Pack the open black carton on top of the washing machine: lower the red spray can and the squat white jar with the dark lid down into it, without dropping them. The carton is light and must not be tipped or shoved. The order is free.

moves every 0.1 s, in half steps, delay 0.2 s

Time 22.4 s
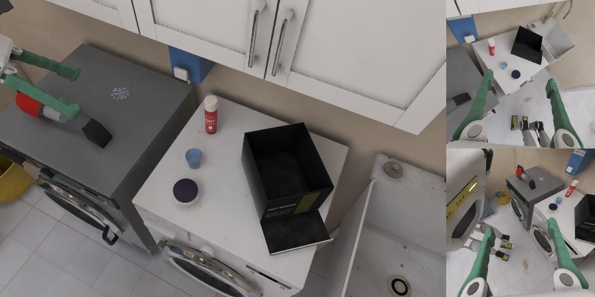C557 R468631229455559567579491561124e500624113 L429620358570570509532480407124e306596360

hold
R500504500 L500506500
R501518501e506526508 L501518501e503516503
R501532501e512548514 L501532501e506532503
R501544501499500501500e512556511 L503544500499500501500e507544504
R500548500e510556510 L500548500e506548503
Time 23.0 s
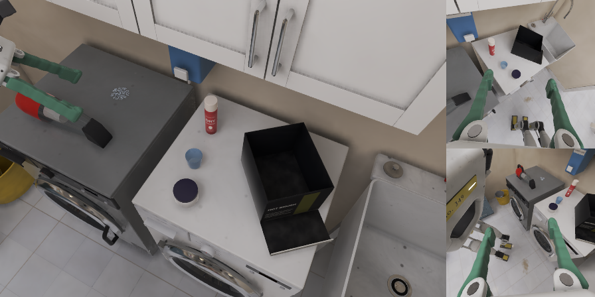C557 R468634229455559567579491561124e501627113 L429623358570570509532480407124e307598360

R500544500e509552508 L500542500e501546501
R500538500e507546507 L499536499e503542500
R500538500e509548505 L499540499e503542500
R500540500e507548507 L500540500e503544500
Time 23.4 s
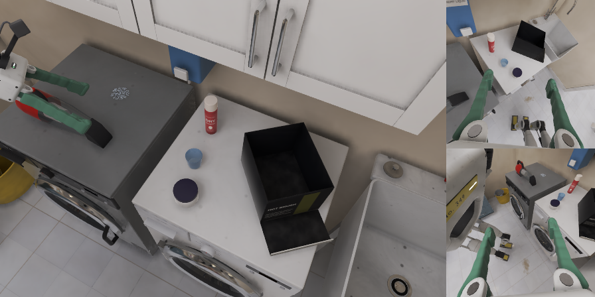C557 R468644230455559567579491561124e503639115 L429633358570571509532480408124e308608361

R500540500e509548505 L501542501e503544500
R500540500e507548507 L500540500e501544499
R499540499e507548507 L499540501e500544500
R499538499e507546507 L499538501e500542500
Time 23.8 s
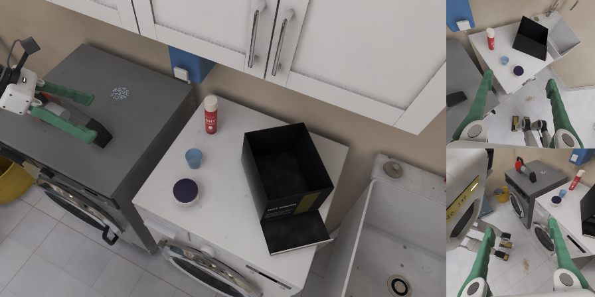C557 R468653230455559567579492561124e505649117 L429643358570571509532480408124e308618361

R499536501e507542507 L500536500e501540499
R499528501e510538510 L499528499501500499500e500536494
R499514499501500499500e506524508 L499514499e500522494
hold
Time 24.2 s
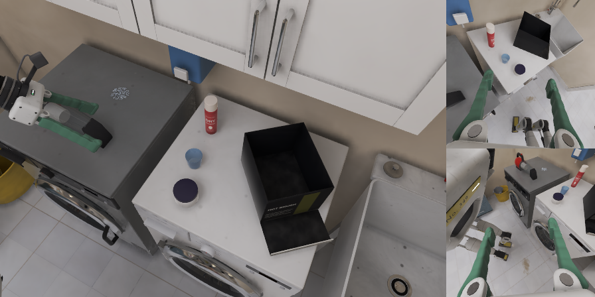C557 R468661230455559567579491561124e506660118 L429651358570571509532480408124e308628361

R500500500
hold
hold
hold
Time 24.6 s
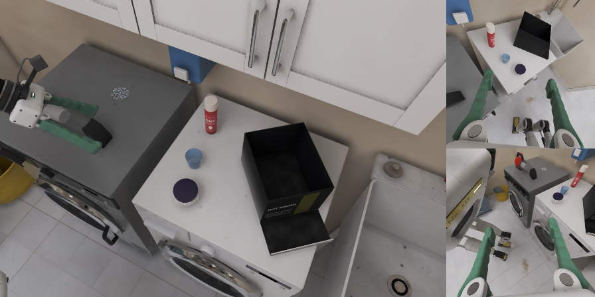C557 R467662229455559567579490561124e507663119 L429651358571570509532480407124e308630360

hold
L501502501
L503506503497500500500
L506512506496498499500
L507516510496498499500
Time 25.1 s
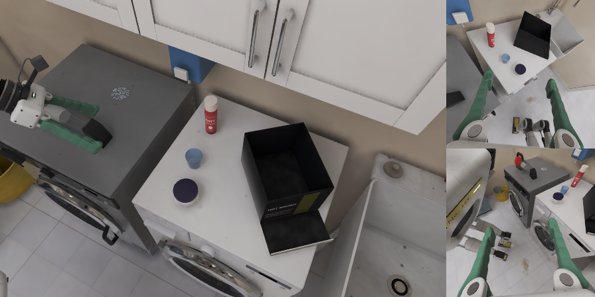C557 R468662229455559567579491561124e507663119 L429652358571570509532480408124e308630360

L510522510494498500500e509522520
L513526510493498499500e516528524
L517530511493498499500e518530525
L520534511492500500500e519530526
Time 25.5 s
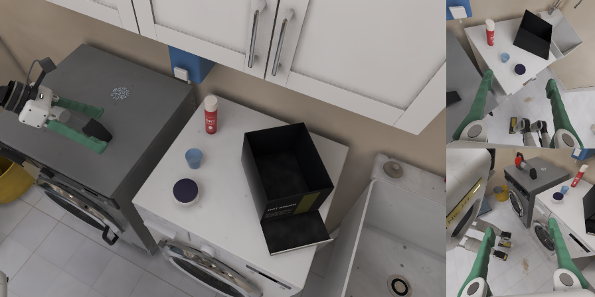C557 R468662229455559567579491561124e507663119 L431656360571570507533475409124e310634363

L523538508492500500500e523532528
L524542507492498500500e529532528
L527546504493500502500e535534530
L531550499494500503500e538534533
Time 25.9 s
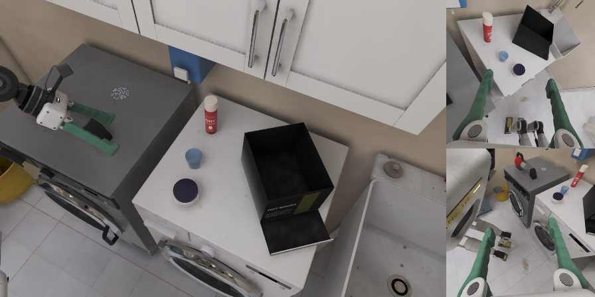C557 R468662229455559567579491561124e507663119 L435664362571570502533469411124e314641369

L534552496493500504500e542534534
L537552494494502506500e547530534
L537554491497504506500e550528531
L537554488497504506500e553528529
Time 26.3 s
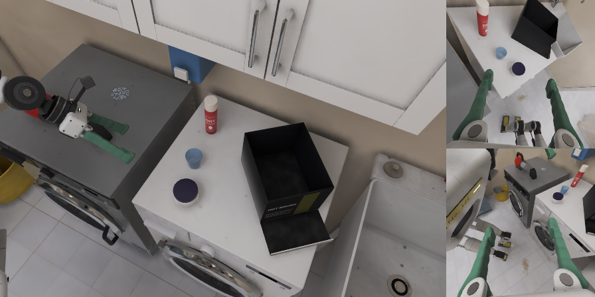C557 R468662229455559567579491561124e507663119 L443675362570572498534465413124e322648376

L538554484499504507500e557520527
L535554481502504510500e563514527
L533552479504506510500e563510524
L533550479506508508500
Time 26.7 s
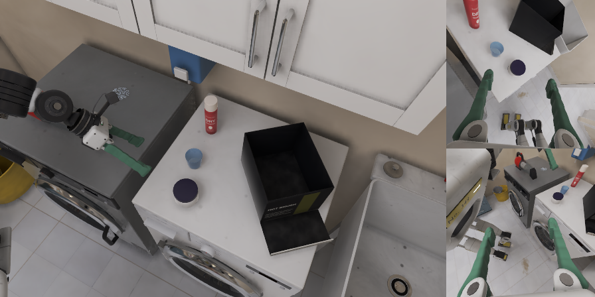C557 R468662230455559567579491561124e507663119 L451687359565575495532466412124e334654382

L531546480507506507500
Re501500499 L526544481509506508500e560500516
Re500500497 L524540484510508510500e558492511
L524538487513508510500e560488510
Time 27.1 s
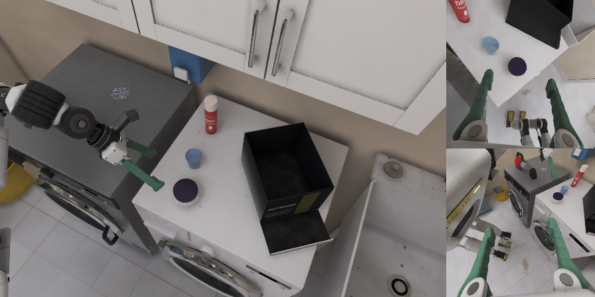C557 R468662230455559567579491561124e507663119 L458698355560580495530472409124e348656387

L520540488514508511500e560486507
L517532491514506508500e552484503
L511526494513506507500e545488502
L510522496513506507500e540486502
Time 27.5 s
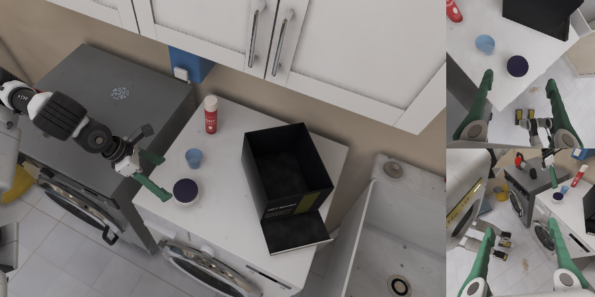C557 R468662230455559567579491561124e507662119 L462706352554584499526482405124e360654389

L507520498513504507500e537484502
L507516501511504505500e532484498
L507512501510504504500e527486498
L503510503509502503500e523490497
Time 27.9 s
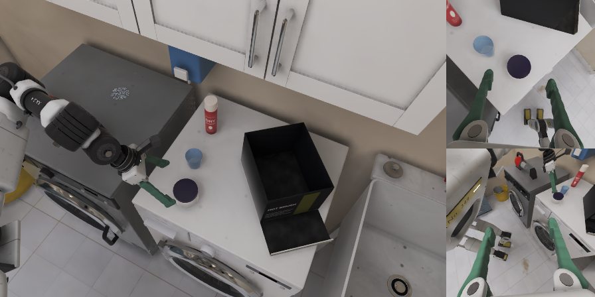C557 R468662230455559567579491561124e507663119 L464711351550587505523493403124e369651390

L501506501507502501500e517492497
L501504501504502501500
hold
L500502500501500501500
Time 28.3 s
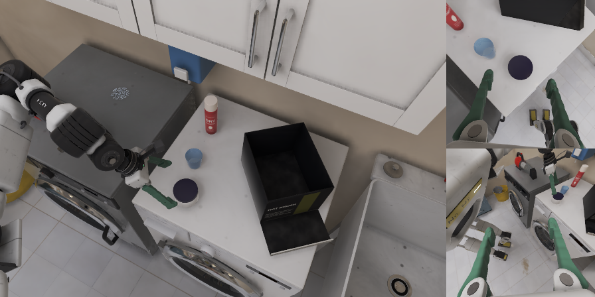C557 R468662229455559567579491561124e507663119 L465712352548587510521499402124e374648389

hold
hold
hold
L507516504
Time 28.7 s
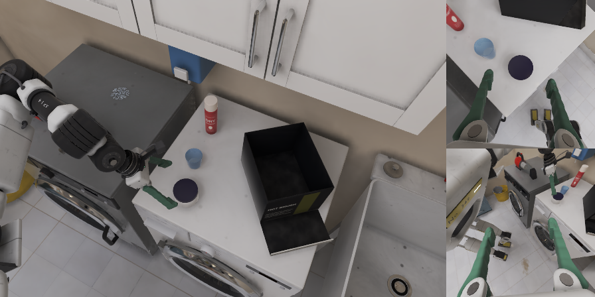C557 R468662229455559567579491561124e507663119 L465713352548587510521500402124e375648389

L517534505
L528556505
L536570506499500501500
L536568506e525518499
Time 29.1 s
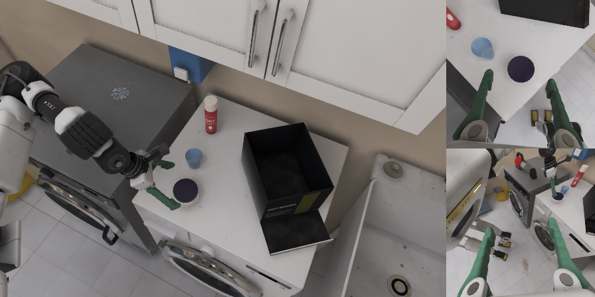C557 R468662229455559567579491561124e507663119 L468718352547587510521500402124e376649389

L530560506500500500460e520514502
L523544505501500499460
L514530503500500497460
L507514501499500499460
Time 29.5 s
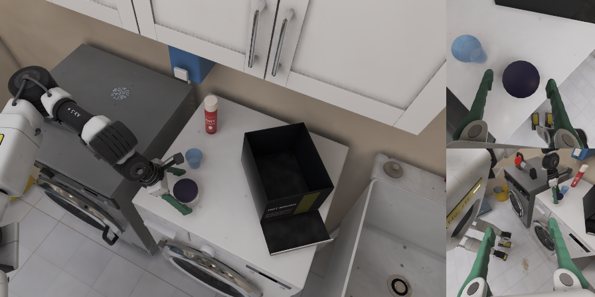C557 R468662230455559567579491561124e507663119 L475732354546588510521500402124e382654389

L501504501500500500460
L500498500501500499460
L500498500500500500460
L500500500500500500490
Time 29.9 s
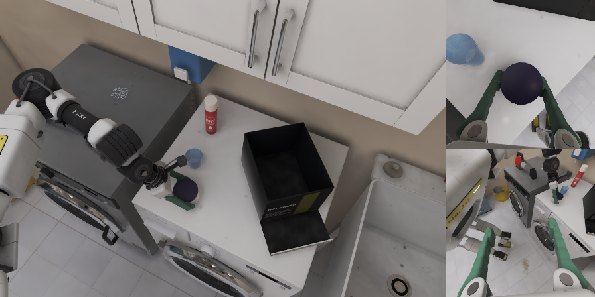C557 R468662230455559567579491561124e507663119 L477735354547588510521500402081e383655389

L500500500500500500490
L500500500500500500490
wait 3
L506482500
L513462501
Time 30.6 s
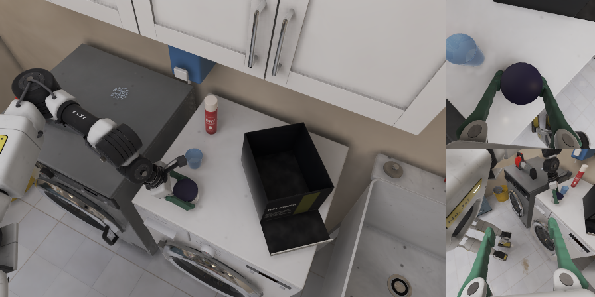C557 R468662229455559567579491561124e507663119 L477735354547588510521500402080e383655389

L528440499
L545422499
L558416500501498499500e548444485
L564418503501496496500e545438482
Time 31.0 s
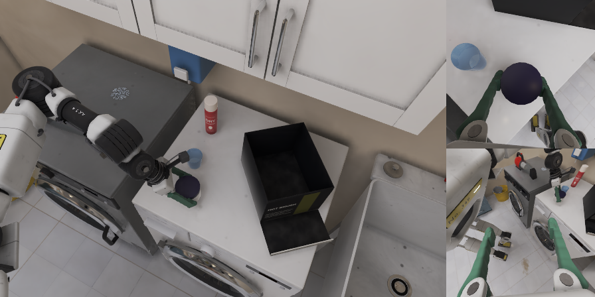C557 R468662230455559567579491561124e507663119 L480728354547588510521500402080e386653389

L567418503503494494500e546448481
L568422501503492494500e553456476
L572426503503492491500e552446469
L575426503504490490500e547444468
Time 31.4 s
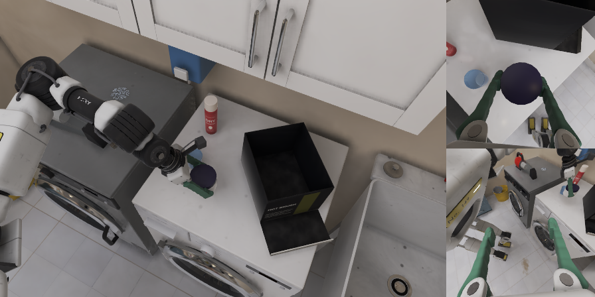C557 R468662230455559567579491561124e507663119 L493710355549587512523500403080e396641385

L578428505504490490500e552456466
L581436505504490490500e556468465
L586448505504490490500e561472459
L594458506503488491500e564478456
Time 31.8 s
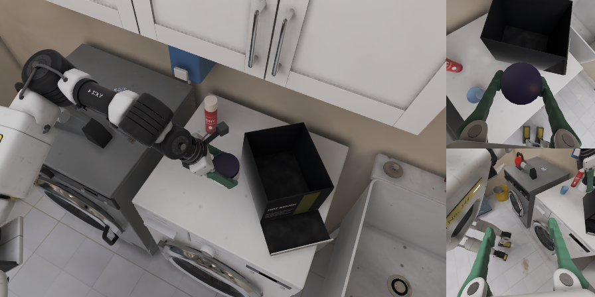C557 R468662229455559567579491561124e507662119 L510694356552584517530500405080e408630378

L598470508503488491500e568486452
L601482508503490491500e570490448
L599490509503492494500
L595490508501492496500
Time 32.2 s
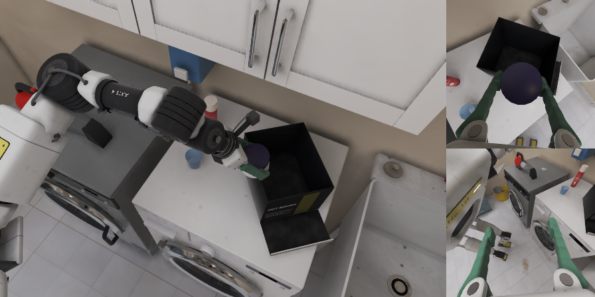C557 R468662230455559567579491561124e507662119 L530684357555580523538500408080e422625368

L574494507
L551496505503498497500
L524496504
hold
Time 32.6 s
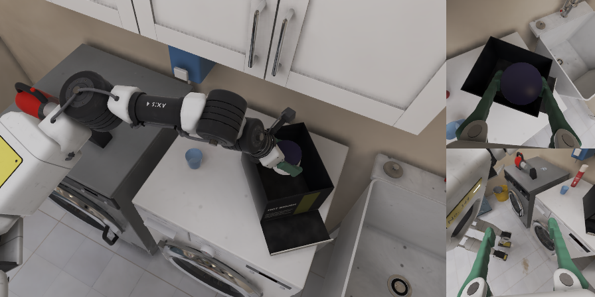C557 R468662230455559567579491561124e507662119 L550682359555579526543500410080e437625355

hold
hold
L500500500
hold
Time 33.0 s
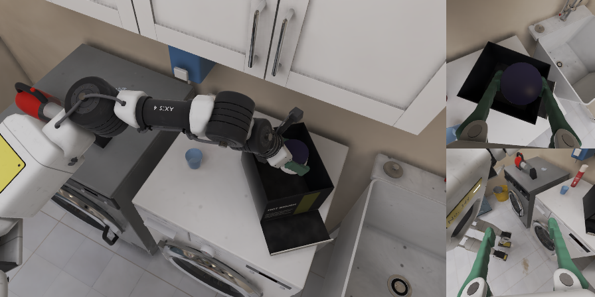C557 R468662230455559567579491561124e507663119 L553682359556578527543500410080e439625353

hold
hold
L503516506
L507538513
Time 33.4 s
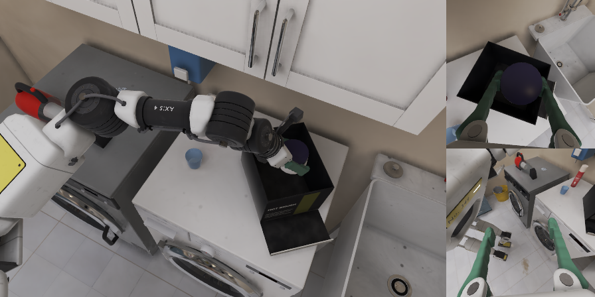C557 R468662230455559567579491561124e507663119 L553682359556578527543500410080e439625353

L512556517497500503500
L515564517496502504500
L516568512497504506500
L520568508497504509500
